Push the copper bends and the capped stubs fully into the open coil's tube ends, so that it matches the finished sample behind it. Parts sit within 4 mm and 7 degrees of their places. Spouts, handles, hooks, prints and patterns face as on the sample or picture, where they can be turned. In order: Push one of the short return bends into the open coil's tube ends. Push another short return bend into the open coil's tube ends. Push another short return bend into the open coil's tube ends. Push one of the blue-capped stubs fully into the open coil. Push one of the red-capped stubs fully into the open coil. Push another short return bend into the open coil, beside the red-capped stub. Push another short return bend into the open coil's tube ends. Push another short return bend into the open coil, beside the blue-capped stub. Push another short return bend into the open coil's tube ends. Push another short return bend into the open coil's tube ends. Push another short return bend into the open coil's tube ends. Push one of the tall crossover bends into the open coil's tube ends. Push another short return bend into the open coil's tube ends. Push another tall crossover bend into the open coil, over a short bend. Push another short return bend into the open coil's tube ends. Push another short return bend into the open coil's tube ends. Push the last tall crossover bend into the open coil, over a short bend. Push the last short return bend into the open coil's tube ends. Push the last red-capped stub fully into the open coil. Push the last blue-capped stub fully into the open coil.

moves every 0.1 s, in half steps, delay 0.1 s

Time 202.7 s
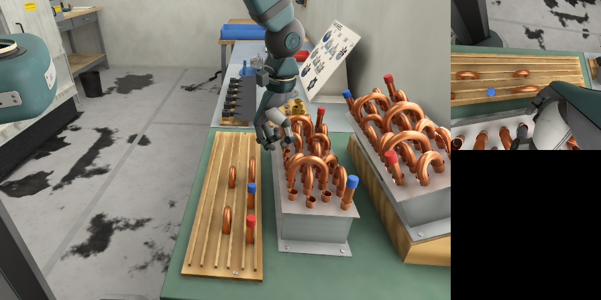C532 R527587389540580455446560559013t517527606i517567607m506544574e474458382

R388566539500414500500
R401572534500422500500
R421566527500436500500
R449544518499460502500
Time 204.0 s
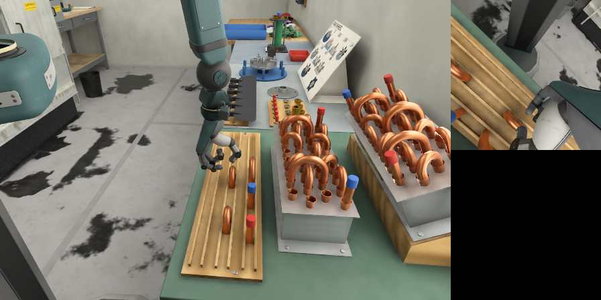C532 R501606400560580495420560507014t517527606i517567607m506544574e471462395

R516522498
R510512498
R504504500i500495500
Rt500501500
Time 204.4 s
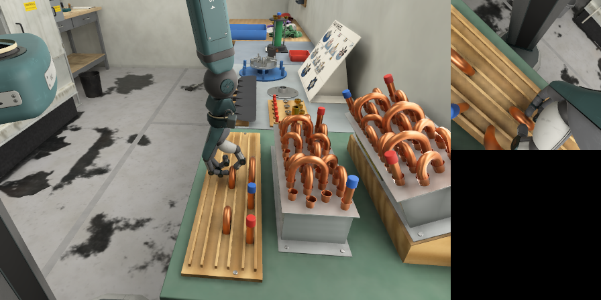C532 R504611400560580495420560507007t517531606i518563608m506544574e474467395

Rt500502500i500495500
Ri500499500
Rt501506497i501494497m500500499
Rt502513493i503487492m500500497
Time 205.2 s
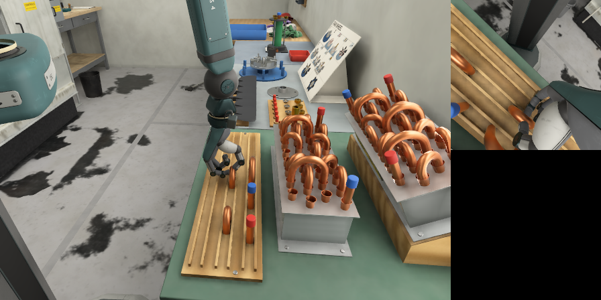C532 R504611400560580495420560507002t518534605i519558607m507544571e474467395

Rm500500497
R500494500i504482488m500500497
R500482500
R503456499m500500497
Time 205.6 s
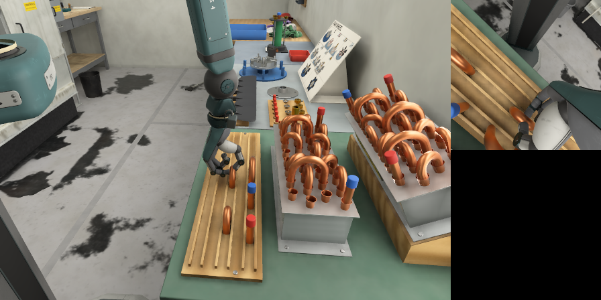C532 R504610400560580495420560507002t518534606i518558608m507544567e474466395

R510430498
R530412495
R556406491i504482487m500501498
R584422486
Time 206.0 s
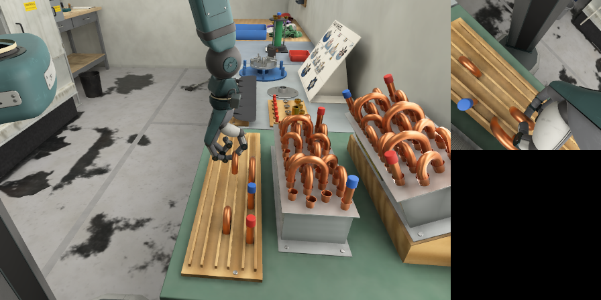C532 R507597399560580495420560507002t518534606i518558608m507544564e469455391

R603448483
R603474483
R591490486
R560498491
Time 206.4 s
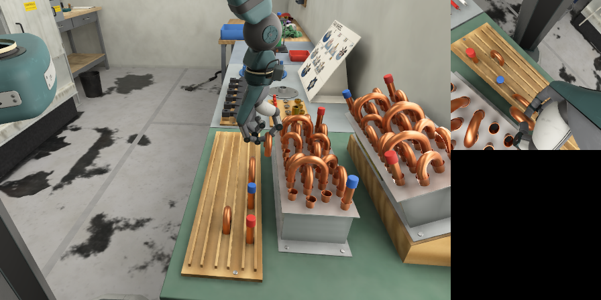C532 R527584396559580495420560507002t518534606i519558608m507545563e470453385

R533500494
R514500497
hold
hold
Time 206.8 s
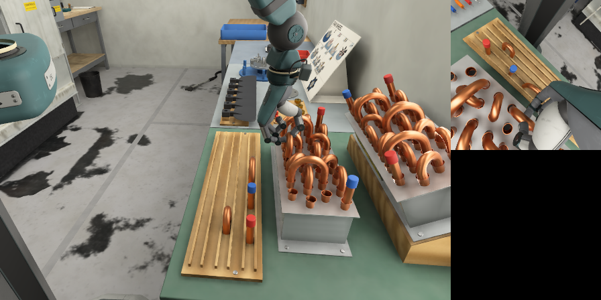C532 R537584395559580495420560507002t518534606i519558608m507545563e473458383

hold
R500502500500502500500
R500504500500504500500
R498506499500506500500
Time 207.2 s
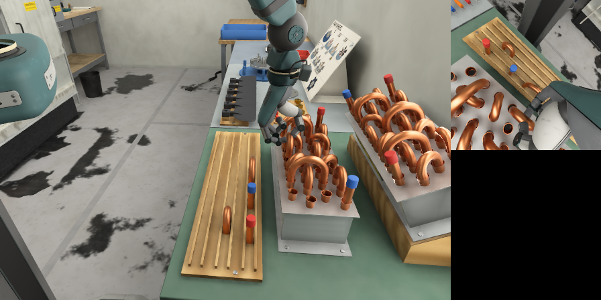C532 R537584395560580494420560508002t518534606i519558608m507545563e473458383

R498510499
R498514499500502500500
R500512500
R500508500
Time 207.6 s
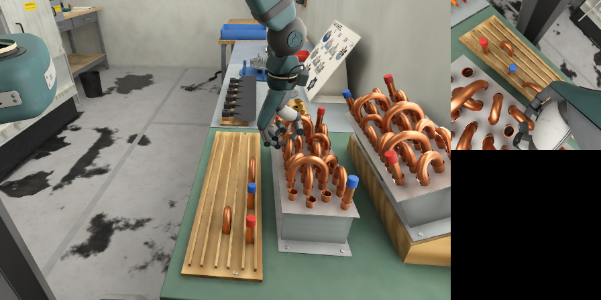C532 R536587394559580492421560510002t518534606i519558608m507545563e474459384

hold
hold
R498506499
R498508499
R498516499
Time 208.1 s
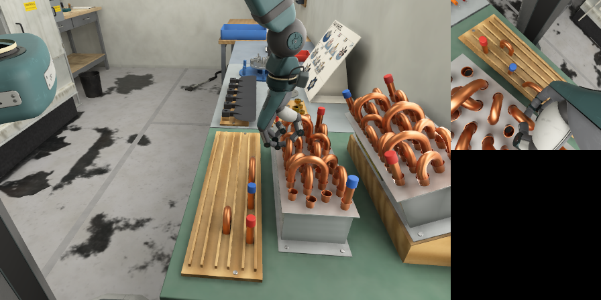C532 R536587395560580492421560510002t518534606i519557608m507545563e474460384

R499524497
R499526497
R498528499
R498524499
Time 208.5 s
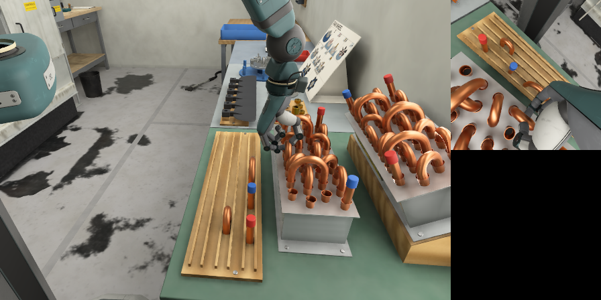C532 R536590395560580492421560510002t518534605i519557607m507545563e475462384

R498526499
hold
Ri503483490
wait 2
R497518497t501510496i501491496
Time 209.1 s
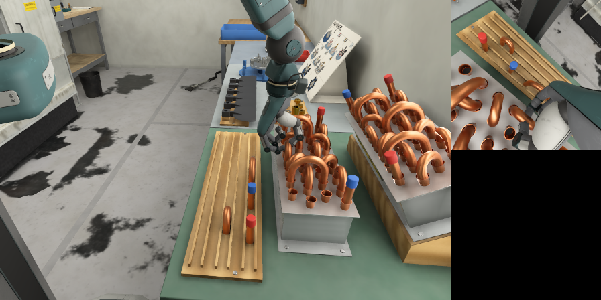C532 R537590395560580493421560510002t518534604i520556606m507545563e476462384

R498512499t499500500i500499500
R500508500t500498500i500502500
R500504500t500496500i500503500
R500502500t499494502i499507500m500499503
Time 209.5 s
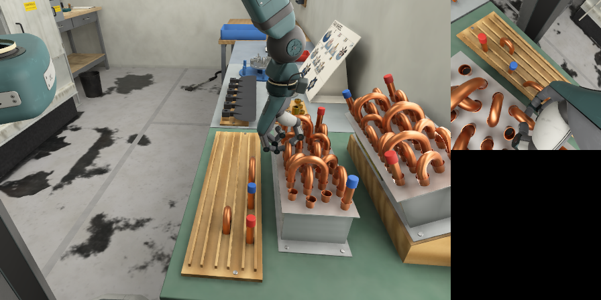C532 R537590395559580492420560510005t518532604i519558606m507545563e475462384

R498498499t499493503i498508501m500499507
R493490501t499495502i499506501m500498507
R486482503t500500501i499502501m500499507
R483478504t500502500m500500505
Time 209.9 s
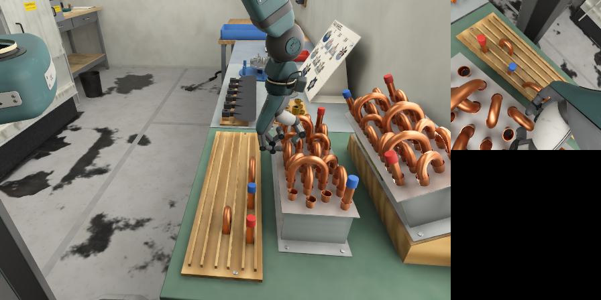C532 R535589395559580492421560510015t517525607i518566607m507543569e475461384

R480480502
R467496506500494500500
R454518511500488500500t500500499i500501500m500500501
R437540517500482500500
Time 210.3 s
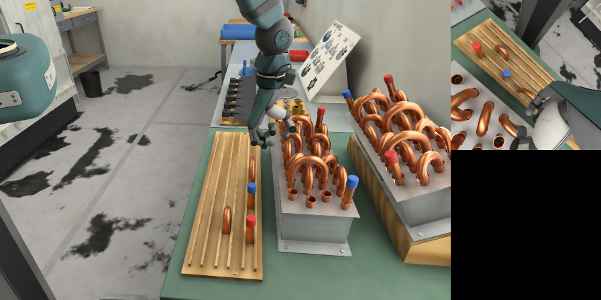C532 R529587396560580494420560507013t517527607i517566608m507543573e472456385

R423556517500480500500
R430554516500482500500
R450540511500486500500
R472522505
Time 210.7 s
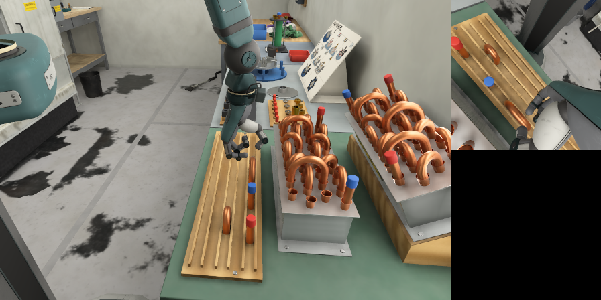C532 R515597400560580503420560497013t517527606i517567608m507543574e471458389

R491508501
R500502500
hold
hold
R503504499
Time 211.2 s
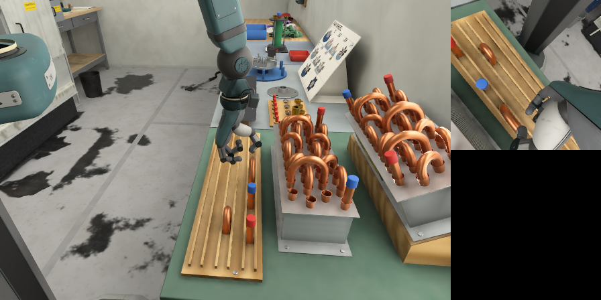C532 R512599400560580503420560495013t517527606i517567608m507543574e471459391

R507510499
R515520500
R519526501t500505500i500495500
R517520501
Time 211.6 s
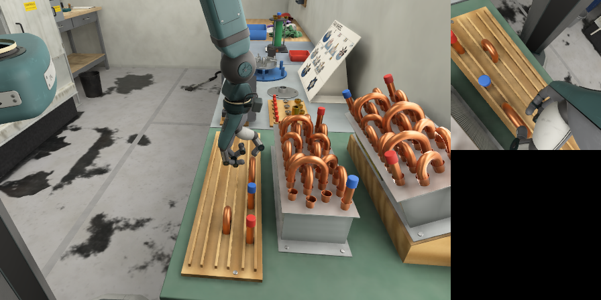C532 R515602400560580503420560495013t517527606i517567608m507543574e473461391

R509512499
R503506499i500495500
Ri500495500
Rt500501500i500495500
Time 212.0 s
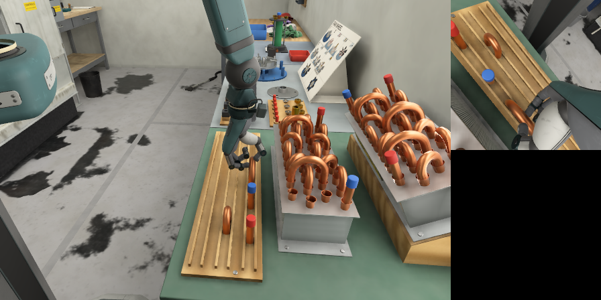C532 R517605400560580503420560495005t517532606i518561608m507543574e474465391

Rt501501499i501497498
Rt501509495i502491494m500500498
Rt502517491i503485490m500500497
Rt502518490i503484489m500500497
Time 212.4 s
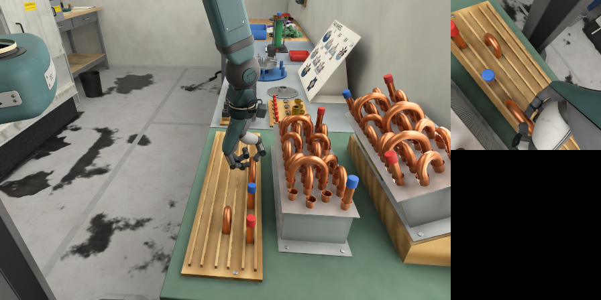C532 R517605400560580503420560495003t518533605i519558607m507543573e474465391

R500500500t502518490i503482489m500500497
Rt502519489m500500497
Rm500500497
Ri503482489m500500497
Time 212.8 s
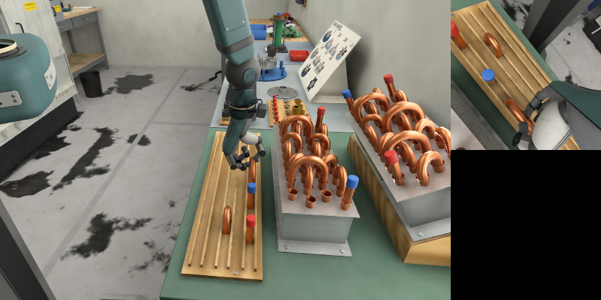C532 R517605400560580503420560496002t518534606i519558607m507543569e474465391

R500494500
R500482500m500500497
R502456501500502500500
R504430500500506500500
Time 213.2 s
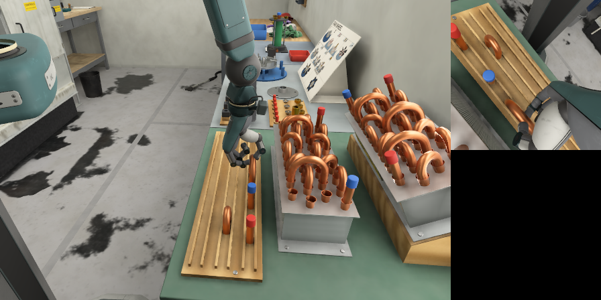C532 R517602400560580503420560496002t518534606i518558608m507543566e474463391

R517408496500522500500i504482488m500501498
R535396495500542500500
R552396494500564500500
R567402491500582500500
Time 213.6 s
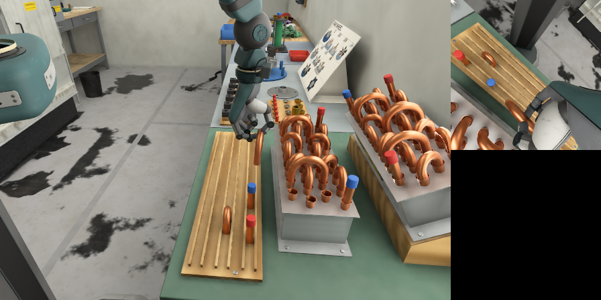C532 R522581399560580489422560514002t518534606i518558608m507544564e467451387

R576420489499590502500
R580446486500594500500
R580476486500594500500
R578500485500592500500
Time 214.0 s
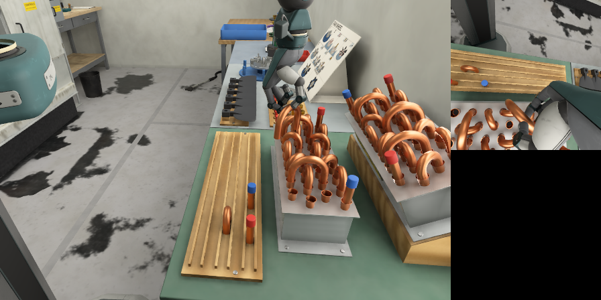C532 R538566395539580454448560561002t518534606i518558608m507544563e468450384

R572526485501582498500
R560546486501568498500
R539552490501546498500
R521546496501524498500
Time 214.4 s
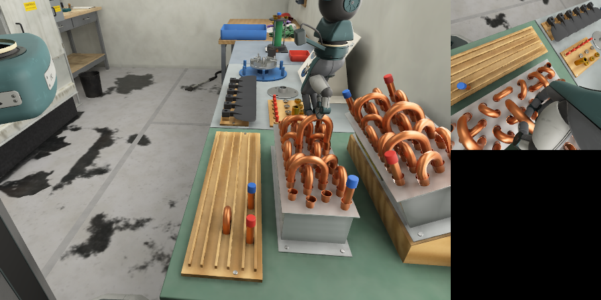C532 R551573392507580440489560579002t518534606i518558608m507544563e478467382

R507528499501508498500
R502512501
hold
hold
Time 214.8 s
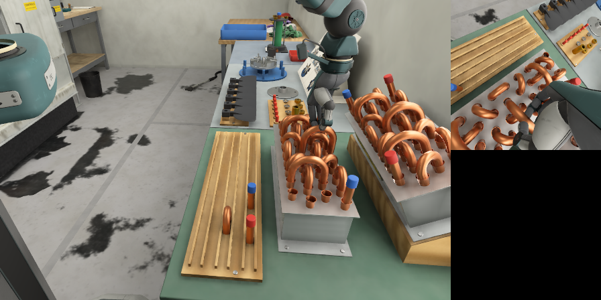C532 R552578391504580440495560580002t518534606i518558608m507544563e481474382

hold
R499502497500504500500
R499504497500510500500
R499508497500512500500
R499510497500510500500
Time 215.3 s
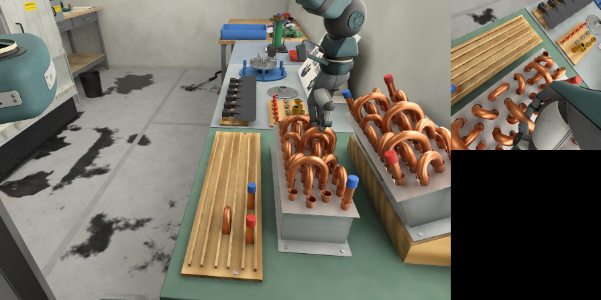C532 R552578391502580440498560580002t518534606i518558608m507544563e481474382

R499512497
R500512500
R500510500
hold
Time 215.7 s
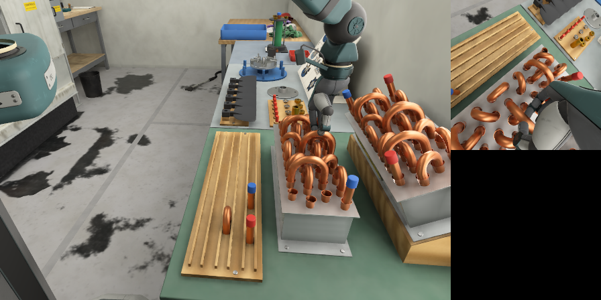C532 R552581391499580440501560580002t518534606i518558608m507544563e482476382

hold
hold
R499506502
R498508504
R498516504
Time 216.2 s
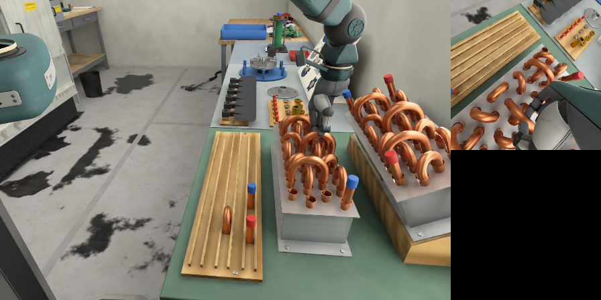C532 R552581391499580440501560580002t518534606i519558608m507544563e482476382

R498522504
R498528504
R497530501
R498528499
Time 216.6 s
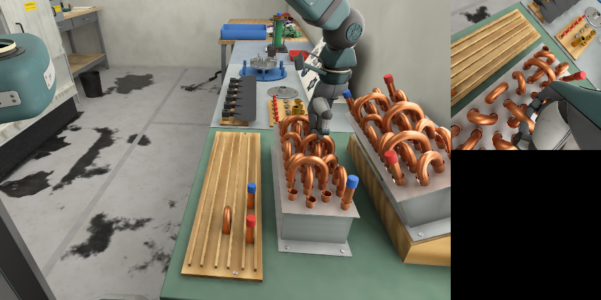C532 R552584391499580440502560580002t518534605i519557607m507544563e482478382

hold
R497528501
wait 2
R498522499t501510496i502491496
R498516499t500501500i500499500
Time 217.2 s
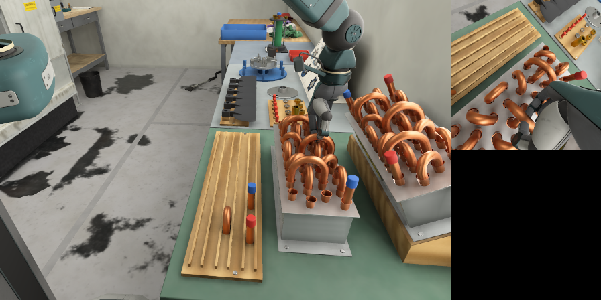C532 R552584391500580440502560580002t518534604i519557606m507544563e483479382

R498510499t500498500i500502500
R498504499t500496500i499503500
Rt499495500i499503499
R499500502
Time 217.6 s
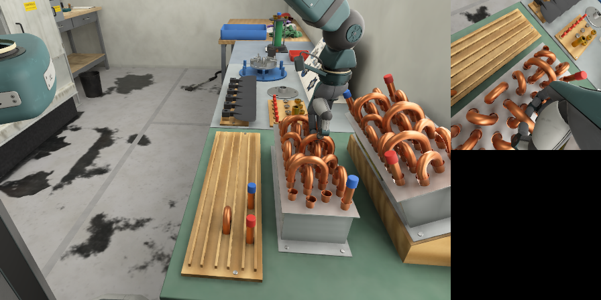C532 R552584391499580440501560580005t519532604i519559606m507544563e482479382

R499490508
R501478513
R500468515t500501501i499503501m500499505
R496462514500504500500m500499507
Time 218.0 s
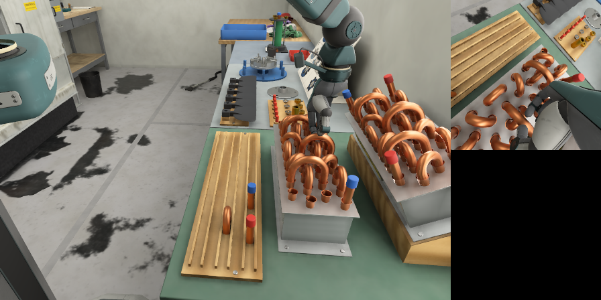C532 R552582393499580440501560580010t518528605i518561606m507544563e482477383

R485466500500516500500t500501501m500499507
R471476481500532500500t499498501i499504501m500500506
R447488460500554500500
R428496444500574500500m499501503
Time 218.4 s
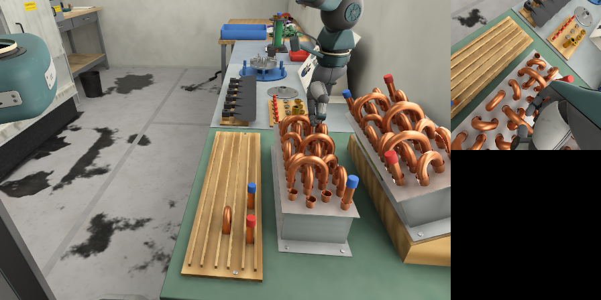C532 R548575393492580440511560579010t518529606i518564607m507543571e479470382

R415500434500586500500
R409504429500592500500
R405518427499594502500
R405534427499594502500
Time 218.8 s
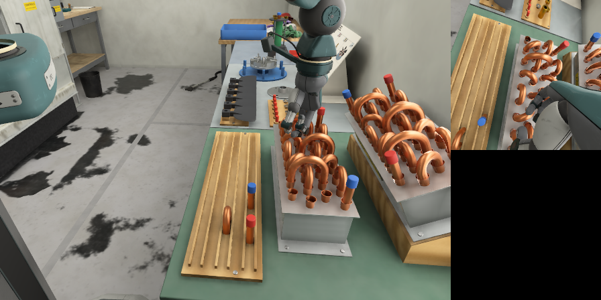C532 R530575380459580457556560558014t517527607i517567608m506544574e473455374

R409558429500592500500
R414578435500584500500
R432590450499564502500
R454590465499542502500
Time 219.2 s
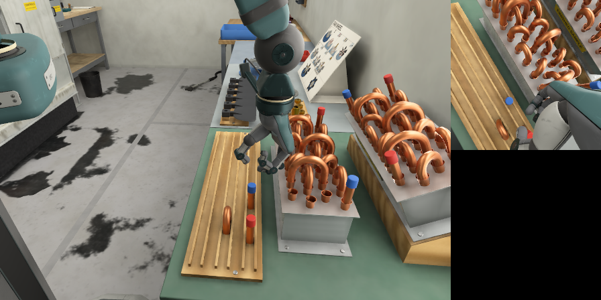C532 R509587366441580493580560510014t517527607i517567608m506544574e472452363

R475578483500522500500
R492558494501508498500
R498534499
R500514500500500500500
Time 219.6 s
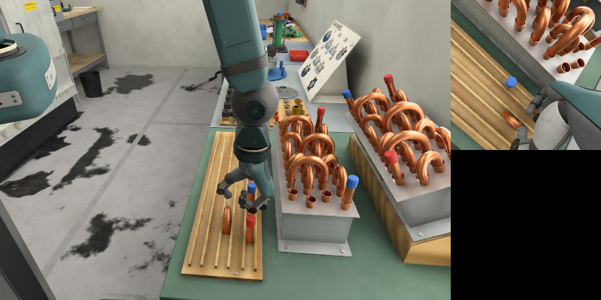C532 R502604361440580505579560493014t517527607i517567608m506544574e478462359

hold
hold
hold
R497504501
R494510500
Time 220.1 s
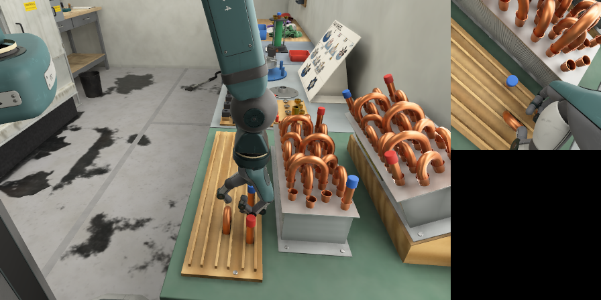C532 R502605361440580506579560493014t517527607i517567608m506544574e479464359

R487520501
R480526502t501505500i501495500
R484522502
R491512501
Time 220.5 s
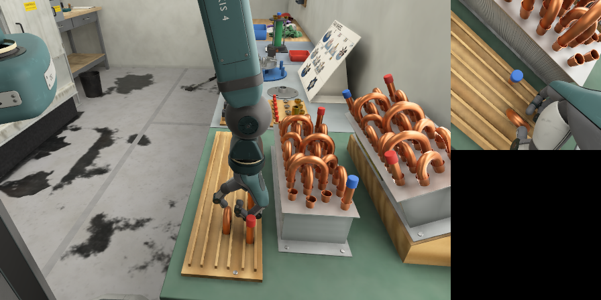C532 R499609361440580505579560493013t517528607i517567608m506544574e480466359

R496506500t500502500i500495500
Ri500495500
Rt500501500i500495500
Rt500497500i501495500
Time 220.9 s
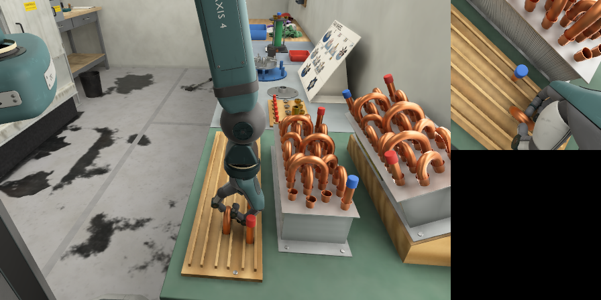C532 R498611361440580505579560493006t518532607i518561608m506544574e481467358

Rt501503498i501496498
Rt501511494i502490494m500500497
Rt502520490i503486490
Rt502519489i503484489m501500497
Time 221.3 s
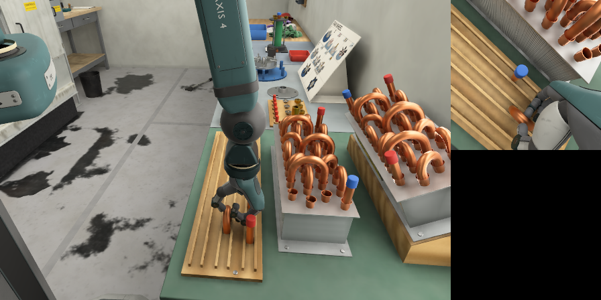C532 R498611361440580505579560493004t518532606i519557607m506544573e481467358

Rt502520490i504482489m500500497
Rt502519490m500500497
R500498500m500500497
R500492500i504482488m500500497
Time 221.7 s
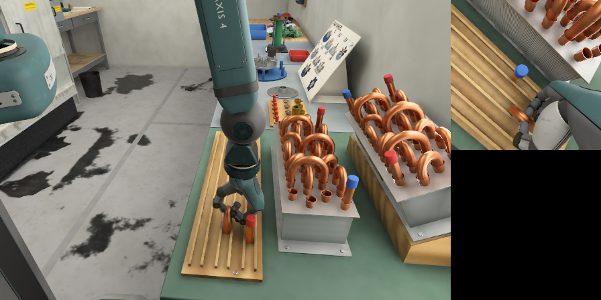C532 R498611361440580505579560493002t518534605i518558608m506544569e481467358

R500482500
R507458499500504500500m500500497
R516430498500512500500
R539408495500528500500m500500497
